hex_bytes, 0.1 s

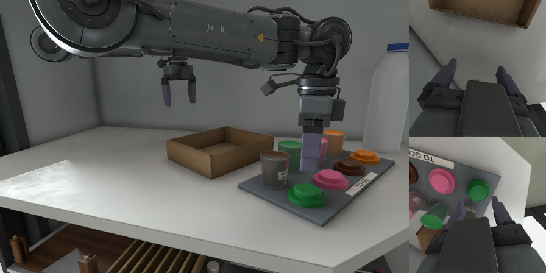R 197 168 433, -1 100 1, -41 0 -91, 63. L -90 103 856, 0 100 0, -78 0 -63, 94. Base. Camera 265, -1 27 96, 100 3 0

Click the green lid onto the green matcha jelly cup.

7FB7FF8E1800800800550800800800800800800000800800800
